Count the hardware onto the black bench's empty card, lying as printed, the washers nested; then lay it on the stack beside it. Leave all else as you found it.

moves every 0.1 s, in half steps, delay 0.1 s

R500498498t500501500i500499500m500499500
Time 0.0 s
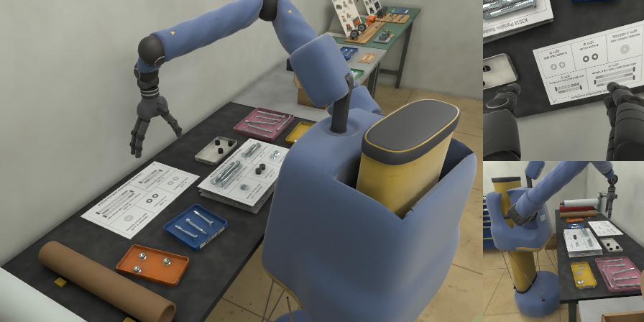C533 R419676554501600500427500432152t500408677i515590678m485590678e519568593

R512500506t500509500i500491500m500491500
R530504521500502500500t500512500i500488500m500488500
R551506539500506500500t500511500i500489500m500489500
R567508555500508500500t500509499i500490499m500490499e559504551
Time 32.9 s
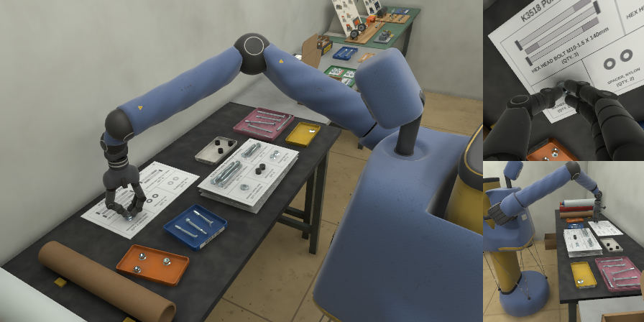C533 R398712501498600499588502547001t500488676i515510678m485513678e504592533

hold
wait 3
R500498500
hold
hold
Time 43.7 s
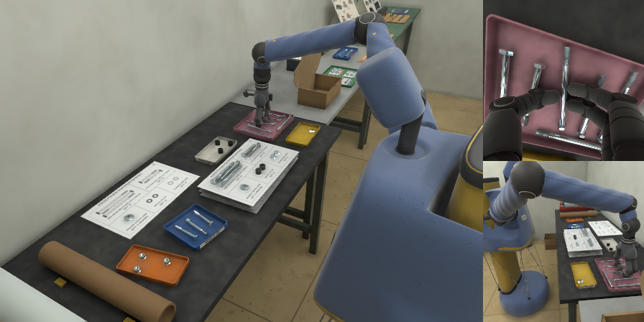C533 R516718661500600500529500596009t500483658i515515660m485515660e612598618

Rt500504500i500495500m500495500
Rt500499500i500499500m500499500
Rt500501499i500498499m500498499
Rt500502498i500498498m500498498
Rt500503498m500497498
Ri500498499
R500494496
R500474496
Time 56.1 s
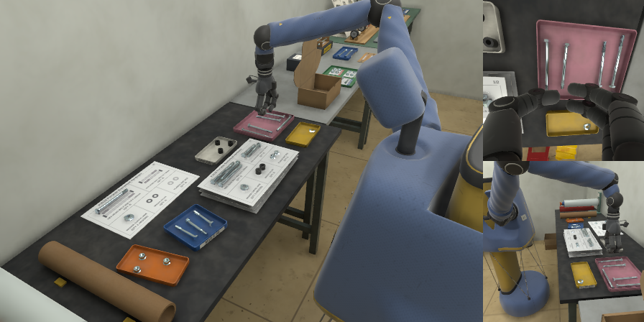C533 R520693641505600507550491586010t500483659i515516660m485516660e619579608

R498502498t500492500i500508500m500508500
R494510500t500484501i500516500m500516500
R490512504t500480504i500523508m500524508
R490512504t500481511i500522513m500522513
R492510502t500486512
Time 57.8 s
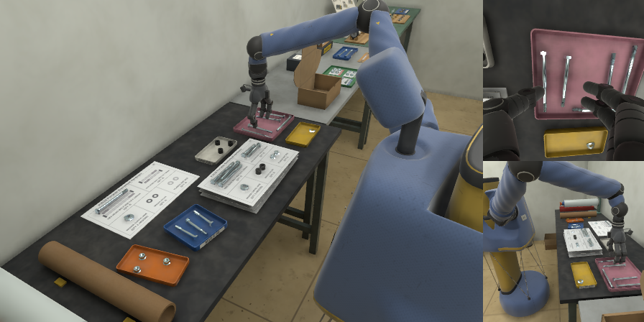C533 R513705645505600507550491586066t500455672i515544673m485544673e610586612

R498516500e502534518
R498516498
R500514498
R500512498
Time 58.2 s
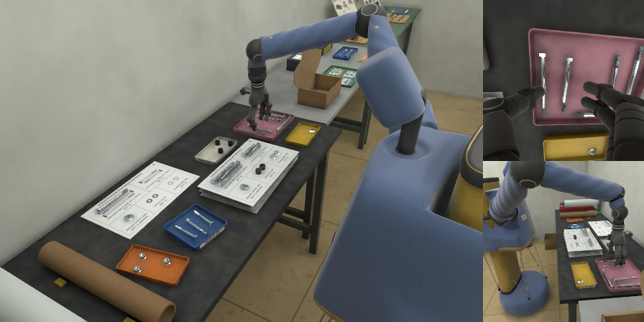C533 R513709645505600507550491586066t500455672i515544673m485544673e610591614

R500512498
R500508498
hold
hold
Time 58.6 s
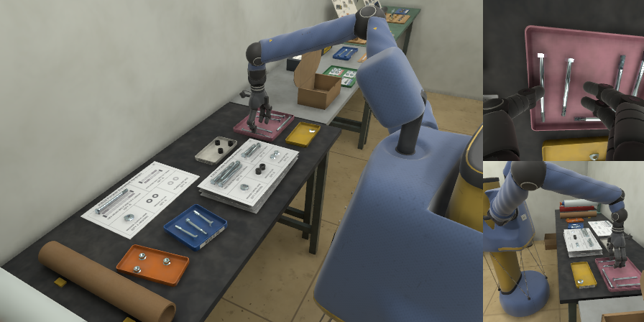C533 R513712645505600507550491586066t500455672i515544673m485544673e610592615

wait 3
R502500498
R504500500
R506498504
R506498510
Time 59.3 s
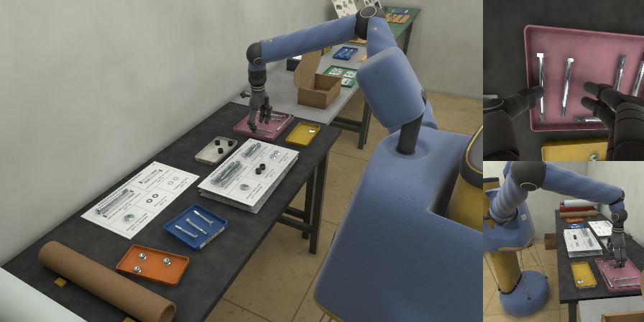C533 R513712646504600507550492586067t500455672i515544673m485544673e611592615

R508498512
R508500512
R508498510t500501500
R506498506502500500500
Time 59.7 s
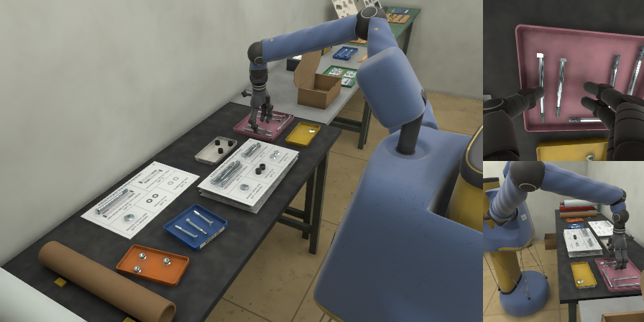C533 R515712649504600507550492586067t500455672i515544673m485544673e612593615

R504498502
R502498500
hold
hold
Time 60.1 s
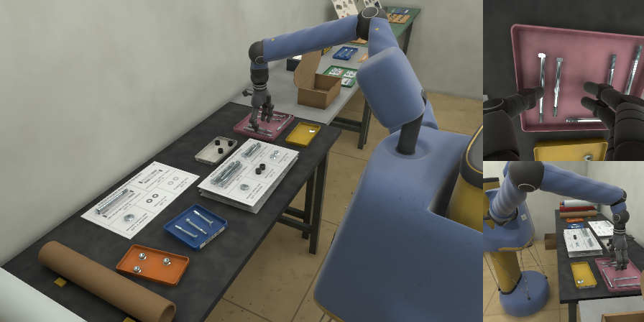C533 R515712650504600507550492586067t500455672i515544673m485544673e612593615

hold
R500484496
R500470496
R500472496
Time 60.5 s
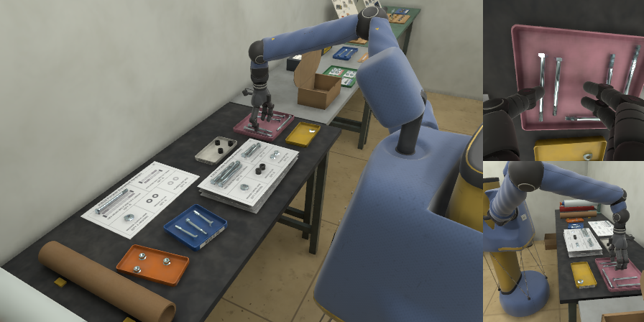C533 R515709650504600508550491586066t500455672i515544673m485544673e613592615

hold
hold
hold
R500496488498500502500t500505494i500491487m500491487
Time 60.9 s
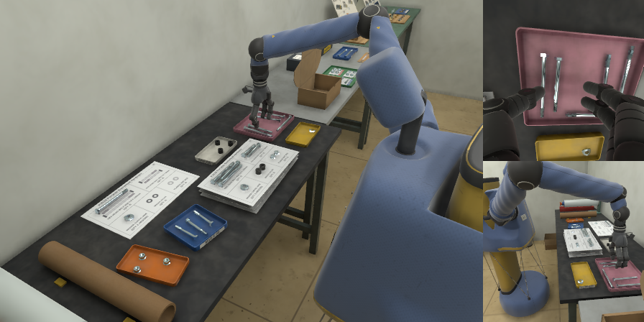C533 R515708650504600508550491586066t500455672i515544673m485544673e613591615

R502492478t500511487i500487487m500487487
R503490472496500502500t500511488i500488489m500489489
R503490472496500502500i500490496m500490496
R502494474496500502500t500503497i500490499m500490499
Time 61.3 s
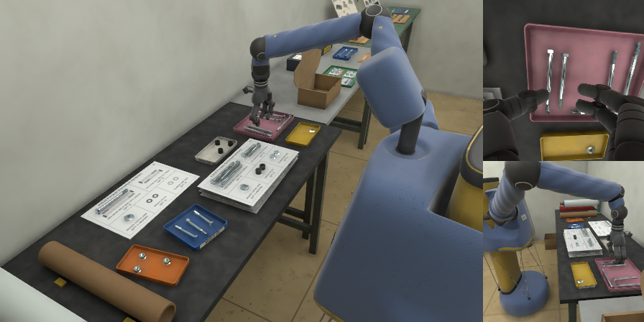C533 R516707645503600505550494587040t500467660i515530661m485530660e616591615

R502494474496500502500t500502499i500487500m500488500
R502492474496500502500t500503500i500489500m500489500
R503492472494500502500t500506500i500494500m500495500
R503492472494500502500t500511500i500496499m500495499
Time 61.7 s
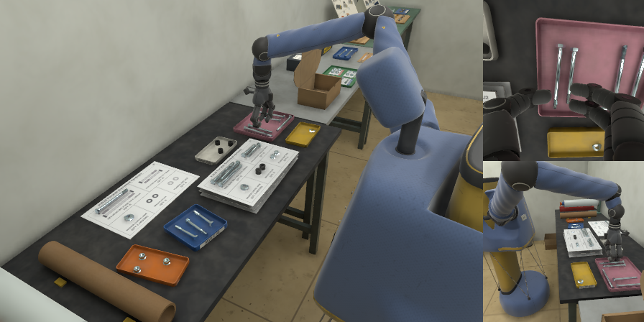C533 R516706640501600502550497587024t500471659i515517660m485518660e618591615

R500492476496500502500t500512500m500498500
R500494486498500502500t500500499i500497499m500497499
Rt500501500i500499500m500499500
hold
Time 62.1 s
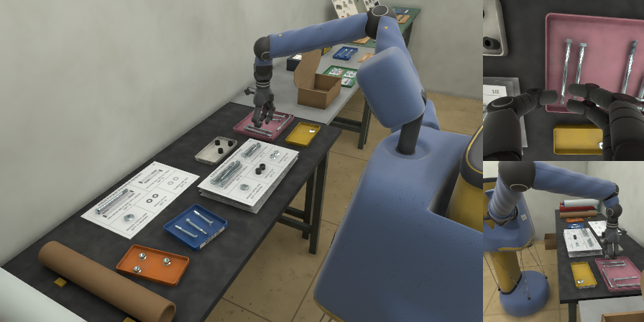C533 R516706637500600500550500587015t500477658i515515660m485516660e620592615

Rt500504499i500498499m500498499
R500498500t500501500i500500501m500500501
R496504512496502504500t500503498i500498499m500498499
R491512530490502506500t500503501i500501501m500501501
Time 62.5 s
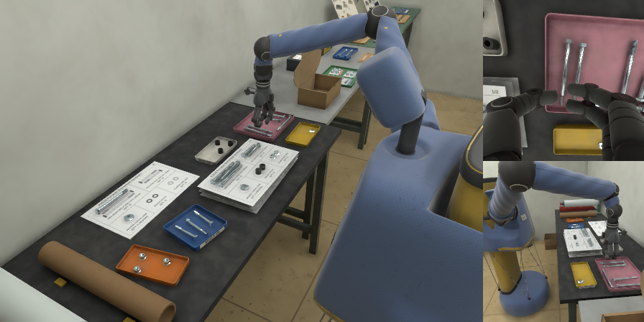C533 R516706638499600499550501586012t500480658i515515660m485515660e620593616

R489522544486504510500t500502500i500500499m500499500
R487528546484504510500t500502501i500501501m500501501e496536516
R491530536488504508500i500501500m500501500e496534514
R494530520492502506500e498544518
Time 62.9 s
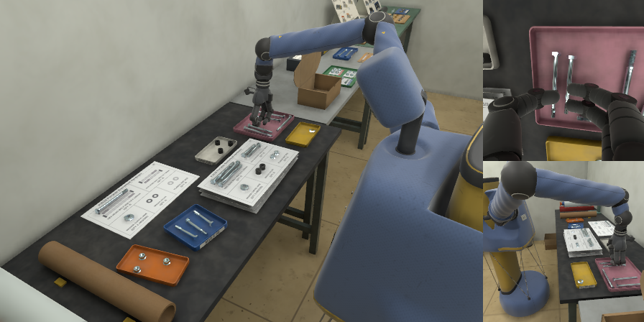C533 R513713647493599488552513584010t500483659i515515660m485515660e619599619

R498526506e504546518
R502520500e504538514
R504508502
R506500506
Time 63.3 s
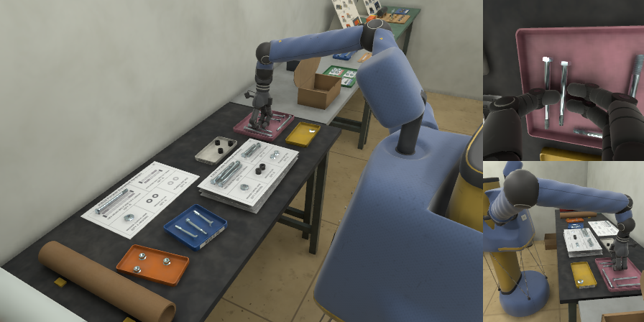C533 R513717648492599487552515584010t500483659i515515660m485516660e621606621

R508496512
R512498516
R514498518
R514496518
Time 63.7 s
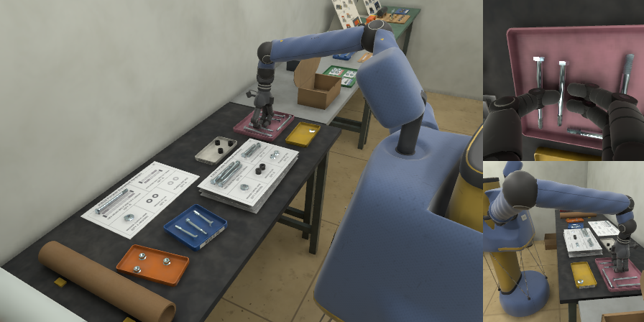C533 R515717652492599487552516584010t500483659i515515660m485516660e622606621

R512496514
R508496510
hold
hold
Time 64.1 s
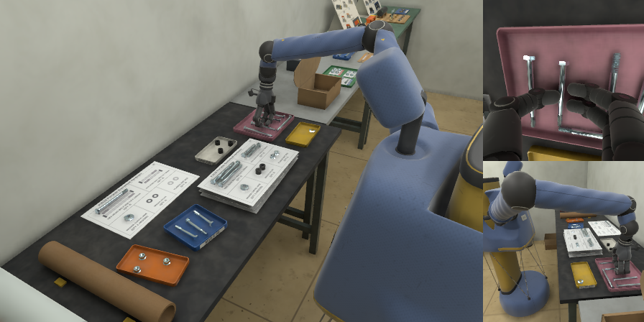C533 R517717654492599487552516584010t500483659i515515660m485516660e622606621

hold
R500482492502500500500
R498466484504500498500
R497464464506500496500
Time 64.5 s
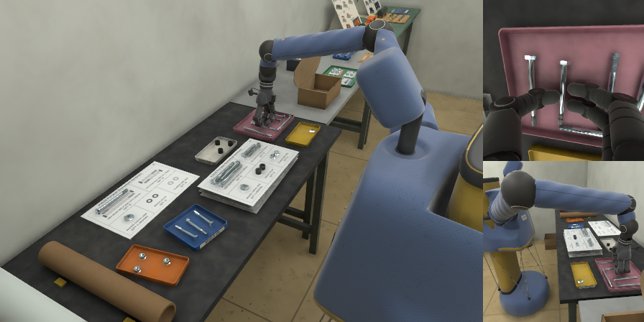C533 R517714653492599488552514584010t500483659i515515660m485516660e623605621

R493472444508500494500
R491478440508500494500
R491480444506500496500
R495484454506500496500
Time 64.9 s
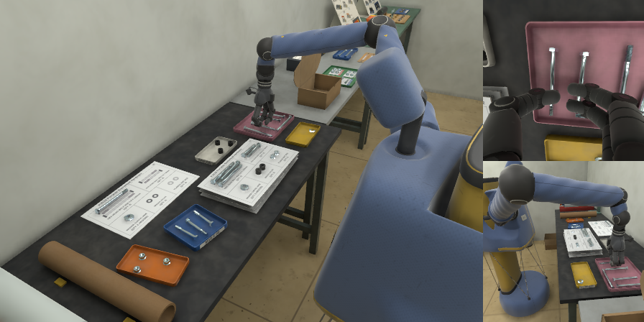C533 R515710642495600494553508585010t500483659i515515660m485516660e623601619

R497488464504500496500e488486494
R496492480
R498494492
hold
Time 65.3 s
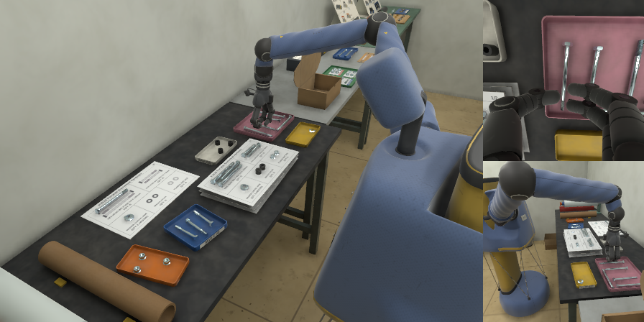C533 R515709638497600496553505585010t500483659i515515660m485516660e622598618

hold
R490508504492500506500
R478520510484502512500
R478530514482502512500
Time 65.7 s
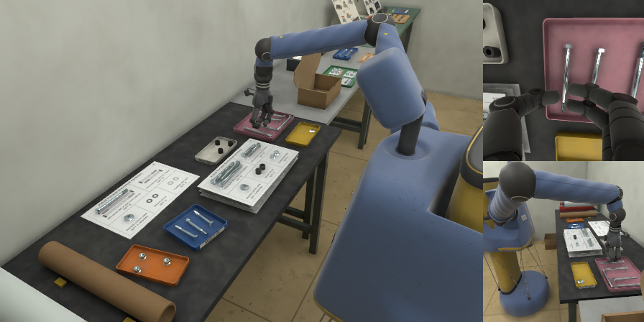C533 R512711639493599490553512584010t500483659i515515660m485516660e622602620

R484532510484502510500
R492528502
R498518498
R500508496500500502500
